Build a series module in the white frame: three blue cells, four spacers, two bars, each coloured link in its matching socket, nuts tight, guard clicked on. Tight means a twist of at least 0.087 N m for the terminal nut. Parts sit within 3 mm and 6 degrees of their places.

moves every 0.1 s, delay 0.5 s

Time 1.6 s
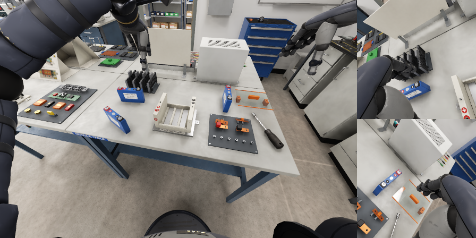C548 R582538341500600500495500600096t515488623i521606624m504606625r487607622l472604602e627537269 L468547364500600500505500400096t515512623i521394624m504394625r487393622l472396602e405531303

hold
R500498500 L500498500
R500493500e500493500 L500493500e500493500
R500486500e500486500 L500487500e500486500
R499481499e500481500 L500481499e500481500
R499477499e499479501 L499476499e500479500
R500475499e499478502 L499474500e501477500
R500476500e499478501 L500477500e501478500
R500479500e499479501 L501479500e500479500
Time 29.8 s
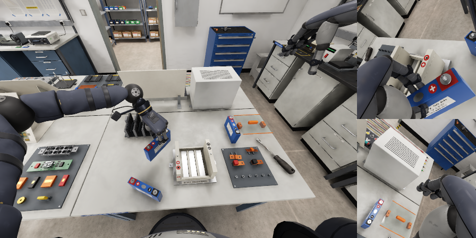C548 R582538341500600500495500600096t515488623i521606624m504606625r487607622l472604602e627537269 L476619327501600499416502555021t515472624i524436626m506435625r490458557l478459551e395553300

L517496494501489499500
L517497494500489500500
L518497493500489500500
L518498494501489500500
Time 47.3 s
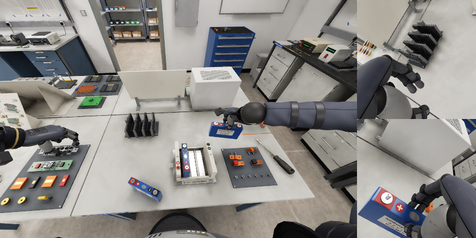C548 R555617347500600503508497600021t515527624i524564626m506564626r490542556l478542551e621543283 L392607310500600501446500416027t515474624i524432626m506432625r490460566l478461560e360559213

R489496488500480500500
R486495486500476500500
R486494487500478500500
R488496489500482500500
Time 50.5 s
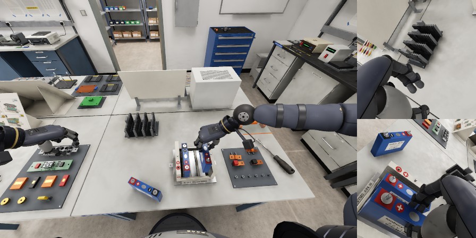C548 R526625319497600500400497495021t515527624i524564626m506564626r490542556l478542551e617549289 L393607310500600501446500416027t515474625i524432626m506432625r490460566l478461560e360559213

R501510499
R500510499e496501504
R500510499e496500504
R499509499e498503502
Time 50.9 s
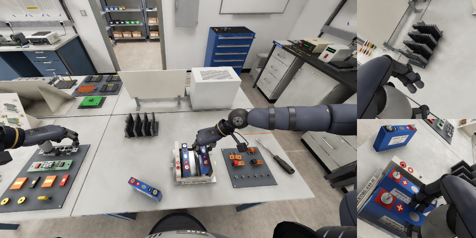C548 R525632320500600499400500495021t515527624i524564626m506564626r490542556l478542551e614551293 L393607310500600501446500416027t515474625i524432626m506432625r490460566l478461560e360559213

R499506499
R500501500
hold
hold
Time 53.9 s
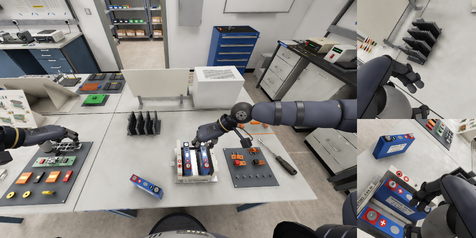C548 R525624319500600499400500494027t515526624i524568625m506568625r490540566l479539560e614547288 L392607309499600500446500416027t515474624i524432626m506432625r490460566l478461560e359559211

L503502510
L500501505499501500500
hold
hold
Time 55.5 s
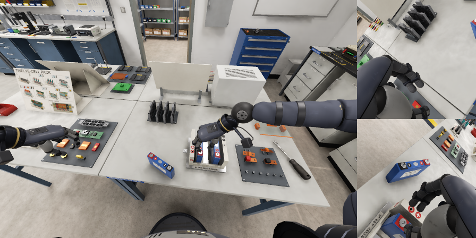C548 R527623320500600500400500496027t515526624i524568625m506568625r490540566l479539560e617547290 L394607310500600500446500416032t515477625i524430626m506430625r490460566l478461560e360559214

R553487500500522500500 L556517502
R553488501500522499500 L556516503501500499500e510489566
R554488502500522499500 L557516503
R552488501499521500500e500515458 L557515503501500499500
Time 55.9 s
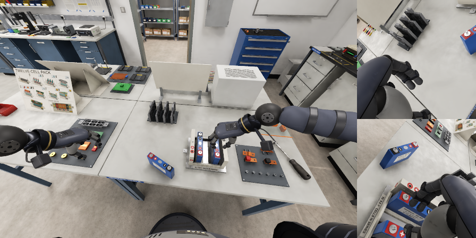C548 R544618319500600500402500522027t515526624i524568625m506568625r490540566l479539560e628548270 L413613311499600500446500416042t515481624i524425626m506424625r490460566l478461560e358555223

R548488500499520500500 L557516502
R537491500500516499500 L554517503501500499500
R526494500500511499500 L550518503e541520555
R514496501500506500500 L536519502
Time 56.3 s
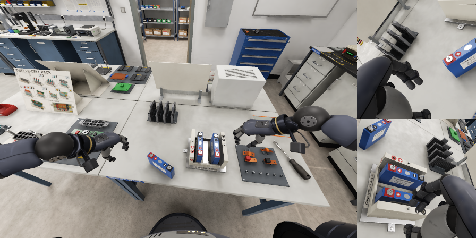C548 R568613319500600501415500553027t515526624i524568625m506568625r490540566l479539560e635553244 L439620311500600501445501416042t515481624i524425626m506424625r490460566l478461560e360550249

L521518501
L509512500
L502505499
L499501499500501500500
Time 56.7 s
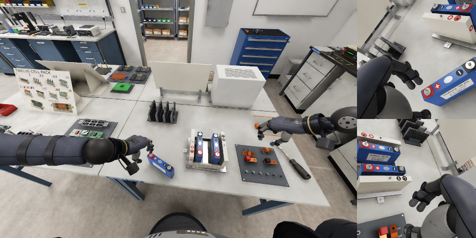C548 R588608319500600500435500576027t515526624i524568625m506568625r490540566l479539560e634558229 L463627313501600502445502417042t515481624i524425626m506424625r490460566l478461560e372554279

hold
hold
L500507500
L499515501
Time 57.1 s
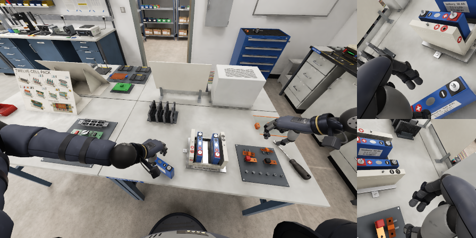C548 R592607319499600500439499579027t515526624i524568625m506568625r490540566l479539560e634559226 L475634313501600502445502417042t515481624i524425626m506424625r490460566l478461560e383561290

L499518501
L499517500
L500514500
L501511500
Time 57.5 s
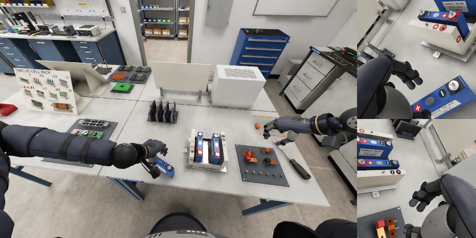C548 R592607319500600500439500579027t515526624i524568625m506568625r490540566l479539560e634559227 L475635313501600502444502417042t515481624i524425626m506424625r490460566l478461560e383561291

hold
L500501500
hold
hold
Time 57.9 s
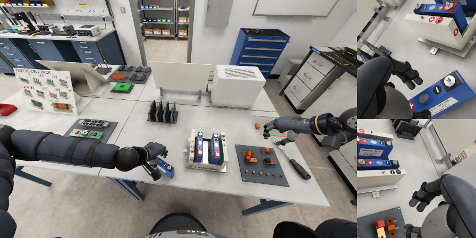C548 R592607319500600500439500579027t515526624i524568625m506568625r490540566l479539560e634559227 L474642313501600502444502417042t515481624i524425626m506424625r490460566l478461560e384566290

Lt500493500i500506500m500505500
hold
Lt500494500i500506500m500505500
Lt500495500i500506500m500505500
Lt500496500i500506500m500505500
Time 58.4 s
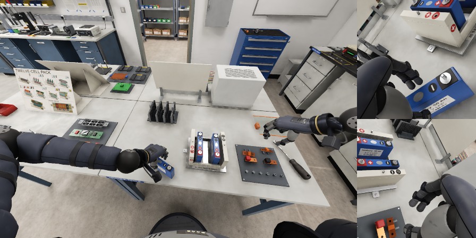C548 R592607319500600500439500579027t515526624i524568625m506568625r490540566l479539560e634559227 L475645313501600502444502417042t515481624i524425626m506424625r490460566l478461560e384568290

Lt500495500i500506500m500505500
Lt500501500i500501500m500506500
Lt500494499i499505499m500503499
Lt501484495i499509497m500506497r500500497l501500498
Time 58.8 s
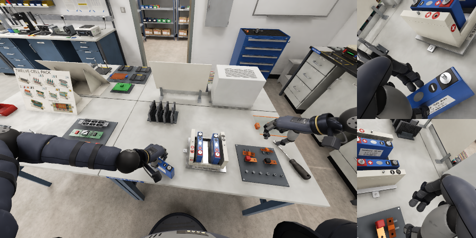C548 R592607319500600500439500579027t515526624i524568625m506568625r490540566l479539560e634559227 L475645313501600502444502417029t515475625i524432626m506430626r490460566l478461560e384568290

Lt502474491i498513495m500509495
L501495500500501499500t503473490i498514495m499511495r500500497l501500497e499494501
L503486501500502499500i498515495m499512495r500500497l501500497e502487504
L513474505501507500500r500500497
L527464509501514500500r500500497l500500498
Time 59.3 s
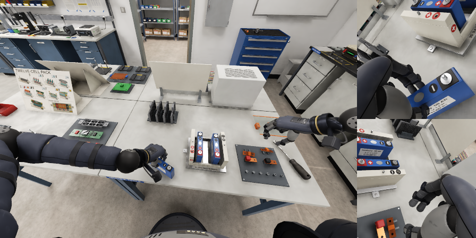C548 R592607319500600500439500579027t515526624i524568625m506568625r490540566l479539560e634559227 L475644313501600502444502417024t515474625i524435626m506435626r490460566l478461560e384568290

L537457513500519500500r500500497l500500498
L543455515500522500500
L545458516500523500500r500499497l500499498e537451523
L544463516500523500500e541450519
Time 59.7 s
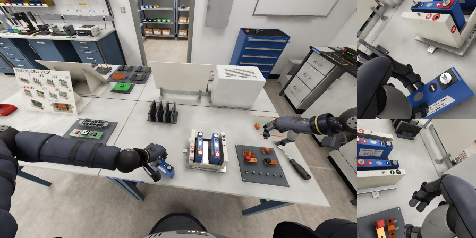C548 R592607319500600500439500579027t515526624i524568625m506568625r490540566l479539560e634559226 L475643313502600502443503418021t515471624i524435626m506435625r490460563l479461556e384566290

L539470514500520500500e541458514
L530480510500515499500r499499499l500499499e534471509
L524488508500513499500e526482506
L523491509500513499500e525491506
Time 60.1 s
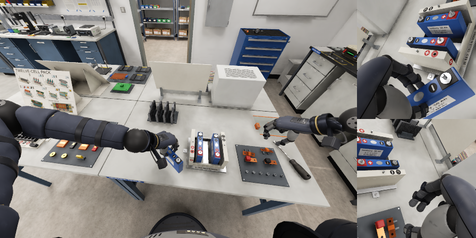C548 R592607319500600500439500579027t515526624i524568625m506568625r490540566l479539560e634559227 L490627318502600502423503436021t515471624i524435626m506435625r490460559l479461554e394551300

L523492509501512499500r500498499l500499499
L521495507501511500500
R500500499 L519497506500510500500
L519497506500510500500
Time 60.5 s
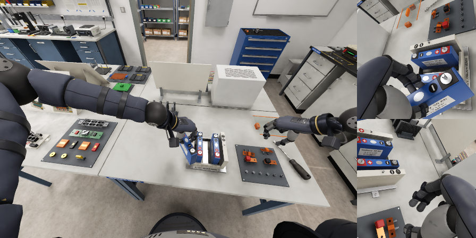C548 R592607319500600500439500579027t515526624i524568625m506568625r490540566l479539560e634559226 L507615324502600501408502461021t515471624i524435626m506435625r490459557l478459552e410533306

L519497506500510500500
L521497507500511499500
L522498508501512499500
L522500507501511500500e522517504
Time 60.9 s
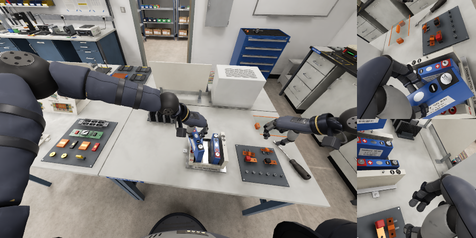C548 R592607319500600500439500579027t515526624i524568625m506568625r490540566l479539560e634559226 L517613328502600501402503479021t515471624i524435626m506435625r490457556l478458551e420533309

L519506505500510500500e522516503
Re500500500 L514514504500508500500e519519502
L509519503500505499500e515518501
Re500503501 L504522501e508517499
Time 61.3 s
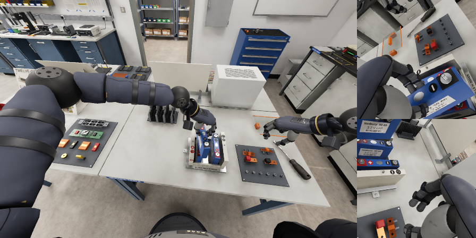C548 R592607319500600500439500579027t515526624i524568625m506568625r490540566l479539560e634559226 L526612332503600500400503495021t515471624i524435626m506435625r490457556l478458551e427543313

L501517500
L499508499501500500500
hold
hold
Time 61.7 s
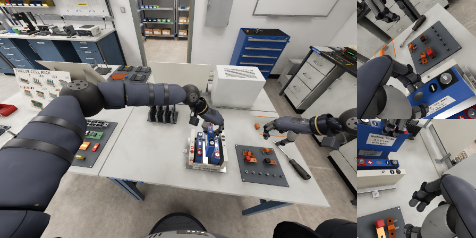C548 R592607319500600500439500579027t515526624i524568625m506568625r490540566l479539560e634559226 L534617335503600500401503510021t515471624i524435626m506435625r490457556l478458551e436552314

hold
hold
L499497499
L499496499
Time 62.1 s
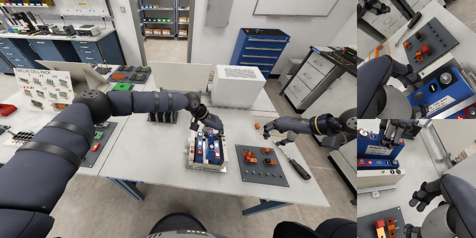C548 R592607319500600500439500579027t515526624i524568625m506568625r490540566l479539560e634559226 L536625335503600500401503512021t515471624i524435626m506435625r490457556l478458551e439558314

hold
hold
hold
L498506499499500499500
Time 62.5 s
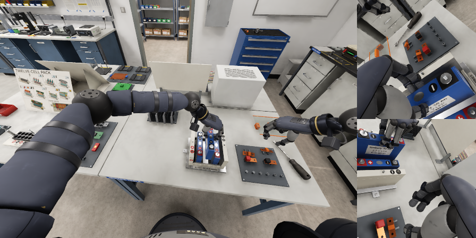C548 R592607319500600500439500579027t515526624i524568625m506568625r490540566l479539560e634559226 L535625335503600500401503512021t515471624i524435626m506435625r490457556l478458551e438558314

L496516500499500497500
L496520500
L498518500
L499515499
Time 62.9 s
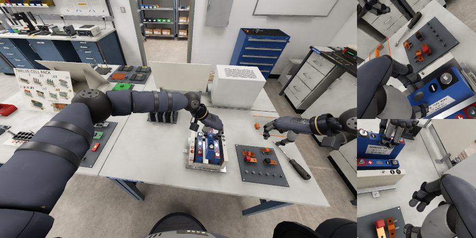C548 R592607319500600500439500579027t515526624i524568625m506568625r490540566l479539560e634559226 L535624335503600500401503512021t515471624i524435626m506435625r490457556l478458551e438557314

L500511498
L500509499e501504499
L500510499e503506499
L499510499e502507499
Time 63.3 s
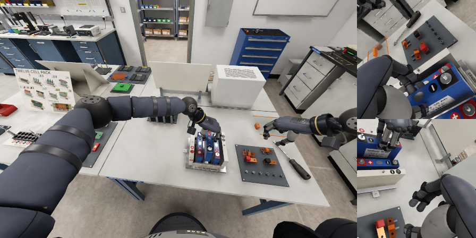C548 R592607319500600500439500579027t515526624i524568625m506568625r490540566l479539560e634559226 L534631335506600499401506512021t515471624i524435626m506435625r490457556l478458551e437563313

L499509499e502506499
L498505500e500505499
L499501499e500501500
Le500499500
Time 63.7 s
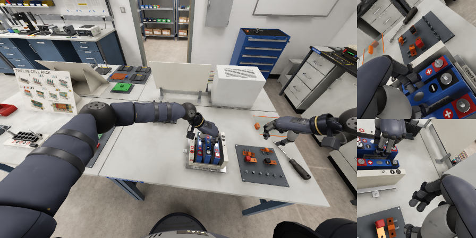C548 R592607319500600500439500579027t515526624i524568625m506568625r490540566l479539560e634559226 L534638335506600499401506512021t515471624i524435626m506435625r490457556l478458551e438567312

hold
L500502499t502480494i498511497m500509497
L499501499t501493498i499504499m500503499
L499499498t500501500i500499500m500499500
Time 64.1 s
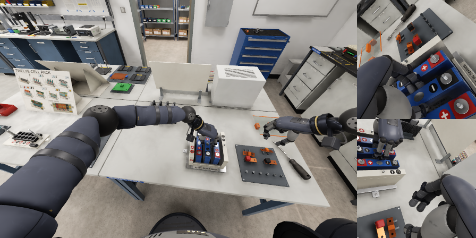C548 R592607319500600500439500579027t515526624i524568625m506568625r490540566l479539560e634559226 L534641335506600500401506512021t515471624i524435626m506435625r490457556l478458551e439570312

Lt500502500i500498500m500498500
L500498499t500502500i500497500m500497500
L500493499
L500487499
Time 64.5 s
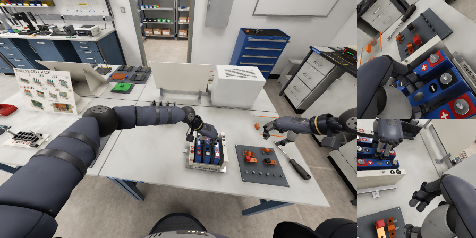C548 R592607319500600500439500579027t515526624i524568625m506568625r490540566l479539560e634559226 L534642335506600500401506512021t515472624i524435626m506435625r490457556l478458551e439570312

L499483500e498485503
L499480501t501502500m500501500
L499475501r500501502l500501501
L500472499t501500500i500501500r500502506l501502505
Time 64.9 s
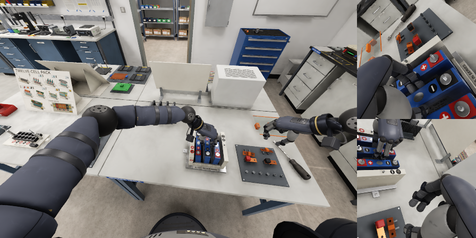C548 R592607319500600500439500579027t515526624i524568625m506568625r490540566l479539560e634559226 L534641335506600499401506512026t514474624i524433626m506433625r490457556l478458551e438570312

L500475500t500499500r500501504l500502504
L500482500r500503504l501501505
L500490500r500502504l501501504
Ll501501504
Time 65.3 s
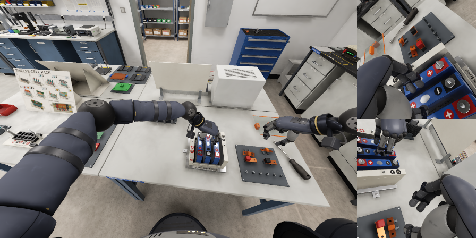C548 R592607319500600500439500579027t515526624i524568625m506568625r490540566l479539560e634559227 L534634335506600500401506512028t515475624i524431626m506432625r490457556l478458551e438564313

Ll500500502
Lr500499502l500500501
hold
hold
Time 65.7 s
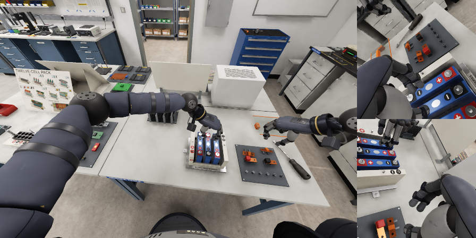C548 R592607319500600500439500579027t515526624i524568625m506568625r490540566l479539560e634559227 L534624335506600500401506512027t515474624i524432626m506432625r490459561l478460556e436559314

hold
L500501500
hold
L500500500
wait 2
B502500496
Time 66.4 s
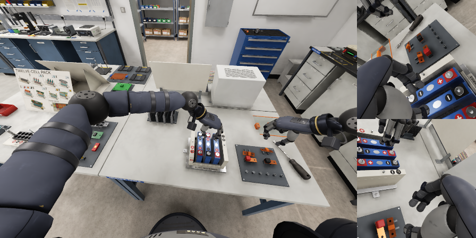C548 R592607319500600500439500579027t515526624i524568625m506568625r490540566l479539560e634559227 L534623335506600500401506512027t515474624i524432626m506432625r490460566l479461559e436558314

B507500484
B513500466
R502501501 L502501501 B519499449
B524499437
B527498432
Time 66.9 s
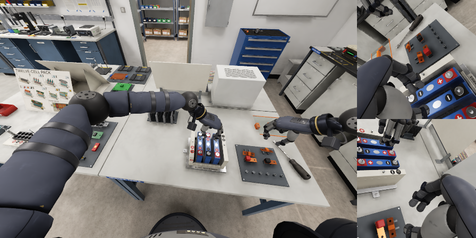C548 R592607319500600500439500579027t515526624i524568625m506568625r490540566l479539560e634559227 L534623335506600500401506512027t515474624i524432626m506432625r490460566l479461559e436559314

R501500500 B526498432
B524498437
B520499449
B514499464
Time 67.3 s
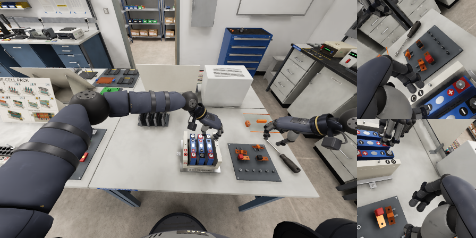C548 R593607319500600500439500579027t515526624i524568625m506568625r490540566l479539560e634559229 L535623335506600500401506512027t515474624i524432626m506432625r490460566l479461559e435559311

B507499481
R498499499 L498499499
R497499499
hold
